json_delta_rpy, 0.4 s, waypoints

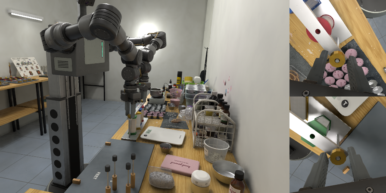R 445 -182 140, 0 0 -100, 85 -53 0, 35. L 407 119 142, 0 0 -100, -75 66 0, 35. Base. Camera 803 -1037 461, -31 92 -24, 95 32 4

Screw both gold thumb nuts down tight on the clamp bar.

{"right": {"position": {"x": -1.0, "y": -0.8, "z": -0.5}, "rotation": {"roll": 0.4, "pitch": 0.2, "yaw": 52.1}}, "left": {"position": {"x": -0.5, "y": -0.1, "z": 0.5}, "rotation": {"roll": -0.1, "pitch": 0.0, "yaw": 53.0}}}
